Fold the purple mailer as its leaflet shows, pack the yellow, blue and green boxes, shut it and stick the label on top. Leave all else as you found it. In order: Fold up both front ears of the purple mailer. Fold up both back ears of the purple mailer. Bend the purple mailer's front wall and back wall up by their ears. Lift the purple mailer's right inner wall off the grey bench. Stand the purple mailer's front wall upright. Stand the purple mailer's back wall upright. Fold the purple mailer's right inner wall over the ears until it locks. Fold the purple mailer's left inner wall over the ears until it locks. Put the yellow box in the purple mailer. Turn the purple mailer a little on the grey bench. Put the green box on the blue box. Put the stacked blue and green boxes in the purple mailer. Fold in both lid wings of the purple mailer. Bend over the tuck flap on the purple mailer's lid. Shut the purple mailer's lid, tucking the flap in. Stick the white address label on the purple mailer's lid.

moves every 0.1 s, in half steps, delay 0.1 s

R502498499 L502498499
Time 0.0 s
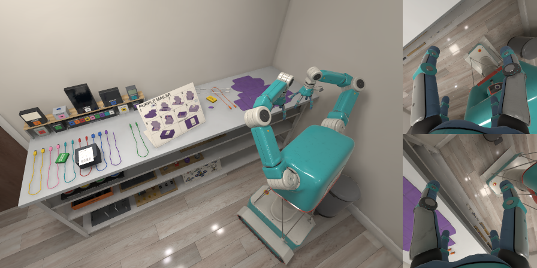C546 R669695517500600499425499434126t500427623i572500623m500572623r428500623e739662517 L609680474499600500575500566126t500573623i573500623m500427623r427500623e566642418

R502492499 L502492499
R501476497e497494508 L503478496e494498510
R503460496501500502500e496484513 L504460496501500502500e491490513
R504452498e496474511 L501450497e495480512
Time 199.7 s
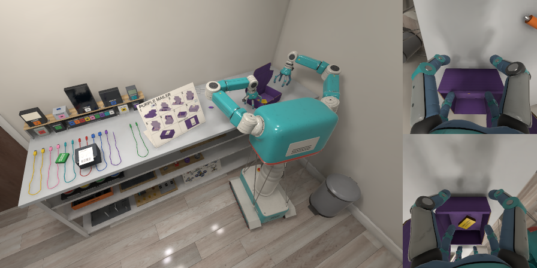C546 R661709600482597484493483402092t500447623i552500624m500552624r448500624e725665560 L596720548525594522403524510094t500554623i553500623m500446623r447500623e516669508

R502552517494502510500 L510526506
R498550505496500504500 L513510507
R493544495 L510500506
R490536489
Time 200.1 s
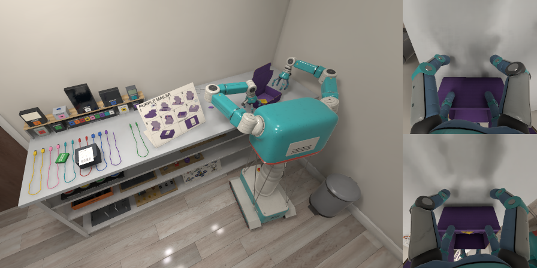C546 R662721604474594478494476403093t500447623i554500623m500553623r447500623e724673562 L597727549526594522403524511094t500554623i553500623m500447623r447500623e517673509

R489522488
R489508488 L502496499
R491500491
hold
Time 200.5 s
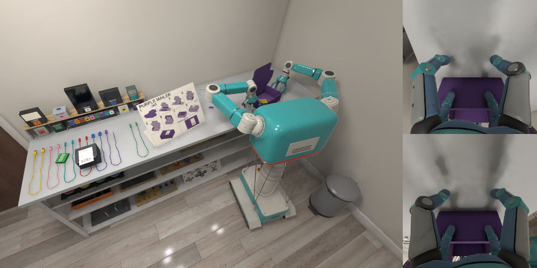C546 R659727602475594478494476403093t500447623i554500623m500553623r447500623e724676562 L598727549526594522403524510094t500554623i553500623m500447623r447500623e517673510

Lr499500500
Rm500502500
Rm500503500 Lr498500500
Lm500499500
Rr499500500
R498498492501504502500m500504499 L499496503500504500500
R502498486501508502500 L493496508500510500500m500498500
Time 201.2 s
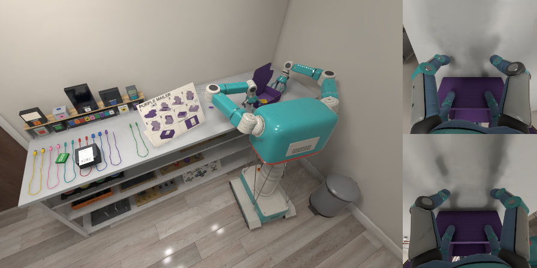C546 R659727602475594478494476403092t500447623i554500623m500552623r447500623e723676562 L598727549526594522403524510093t500554623i553500623m500447623r447500623e517673510

R505498479500514500500 L487498513502514499500r497500500
R506496477500518500500m500505500 L480498519502518499500r496500500
R506496472500520500500m500506500 L478498522499520498500r495500500
R506496472500520500500r499500499 L480498523499520498500r495500500
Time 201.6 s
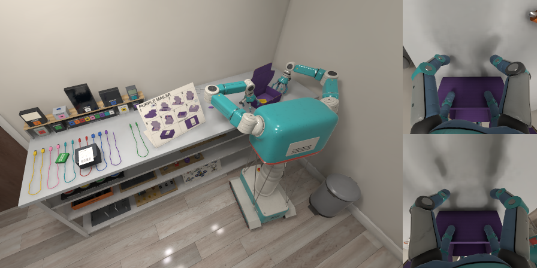C546 R660727599472594481485476404091t500447623i554500623m500551623r447500623e728675560 L595726552528594520405524520093t500554623i553500623m500447623r449500623e515674508

R505496470500520500500m500506499 L482498522500520500500r495500500
R505496470501522502500m500507499r498500499 L484498522500522500500r494500500
R504496469501522502500r498500500 L485498523500522500500
R503496470500520500500r499500500 L486498525500522500500
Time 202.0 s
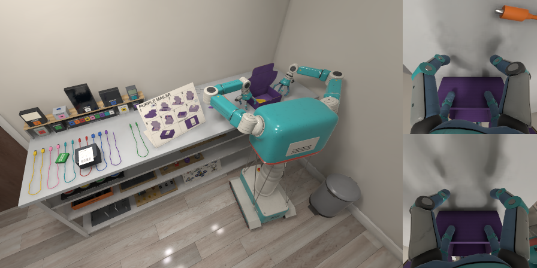C546 R662727594470594485471476407092t500447623i554500623m500552623r446500623e735674556 L590726557531594515409524534094t500554623i553500623m500447623r448500623e514676507

R501496470500520500500m500507500e520486486 L488498524500522500500r494500500
R500496469500522500500m500507500e520486486 L489498523500522500500
R500496469501522502500r499500501e518490486 L490498525500522500500r493500499
R497496468501522502500m500507500e516492487 L492498524500522500500
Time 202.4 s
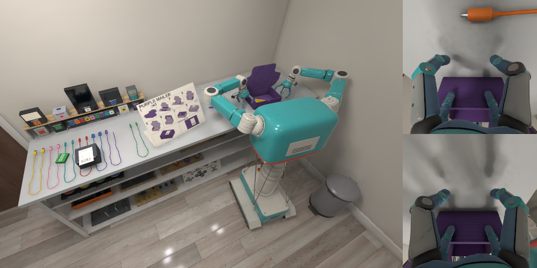C546 R663727588468594490457477413093t500447623i554500623m500553623r446500623e741671553 L586726563532594510415524547094t500554623i553500623m500447623r448500624e515677508

R495496469500522500500e512492489 L492498524500522500500m500498501
R495496469500522500500m500507499e511492490 L495498525499522498500r493500499
R494496471501520502500m500508499e512492489 L497498524500520500500
R494496474501518502500r500500499e507492492 L499498521500518500500m500498500
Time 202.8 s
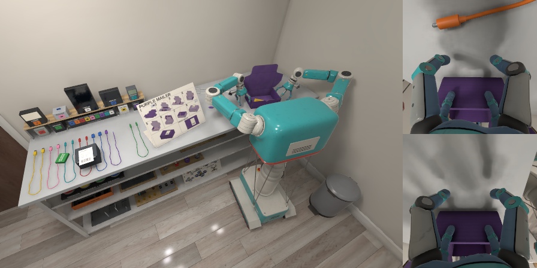C546 R663727581467594495444477420093t500447623i554500623m500553624r446500624e745669550 L583726569534594505423524559094t500554623i553500623m500447624r447500623e518678511

R499494480500512500500 L496496513502514499500
R506492490500506500500 L491494505m500497499
R513488498500504500500 L486490498r495500499
R519490497m500502499 L482490496m500499499r499500499
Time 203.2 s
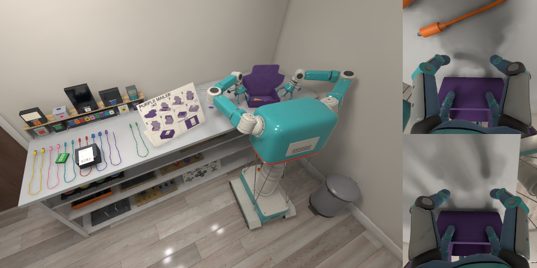C546 R664727578467594498438477425098t500447623i554500623m500558623r446500623e747668548 L581726572534594502429524566094t500554623i553500623m500446624r443500623e520679512

R515492499m500496500 L487494497m500501500r504500500
R509496500m500494500 L495496498
L497498499r504500501
Lm500501500
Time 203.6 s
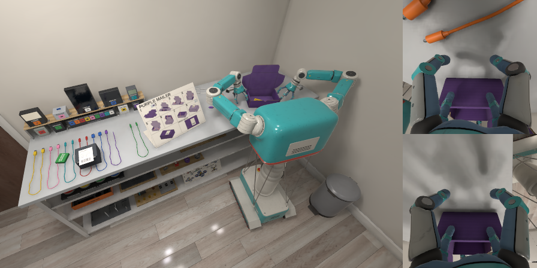C546 R667726578467594499437477426097t500447623i554500623m500557623r446500623e749667546 L579725572534594502429524567095t500554623i553500623m500445623r444500623e519679511

hold
hold
R501476497 L498476501500502500500
R501454493500502500500 L496456500
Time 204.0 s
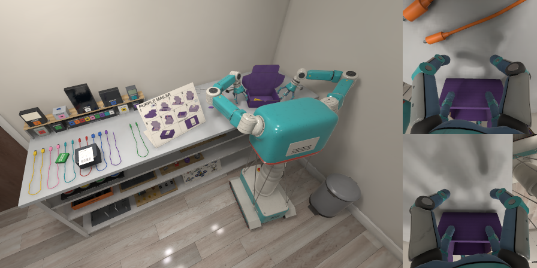C546 R667726578467594498437476426094t500447623i554500623m500555623r446500623e749667546 L578725572534594502430524567094t500554623i553500623m500446623r446500623e519679511

R495432487502504499500 L492440484499500503500e489462488
R486416480502502495500 L486434463499494503500
R465408471500498487500 L479440432499484503500
R443408464501496479500 L473452406498478505500
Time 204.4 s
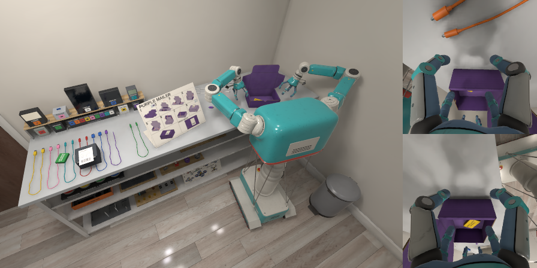C546 R665710575470595499435479427094t500447623i554500623m500555623r446500623e748662545 L576712566533594503427523564094t500554623i553500623m500446623r446500623e516672509

R435410459502494477500 L470456396498476505500
R434412457503492476500e405444534 L471456394498474505500e443458423
R434414457503492476500 L473456393498472505500
R436416458502494477500 L473458393498474505500
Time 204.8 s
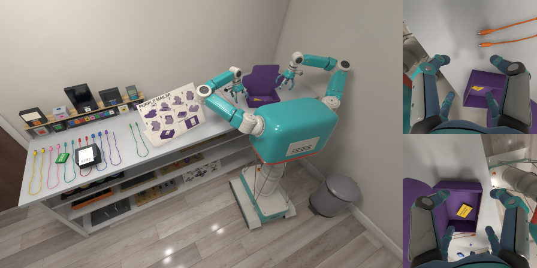C546 R651691566487599500437492423094t500447623i554500623m500555623r446500623e731652553 L569703544528596508415521549094t500554623i553500623m500446623r446500623e503664493

R450434467502496481500 L475462403497476504500
R466456477501496488500 L480466416497480504500
R485478488499498494500 L488478445497488504500
L495488476499494503500
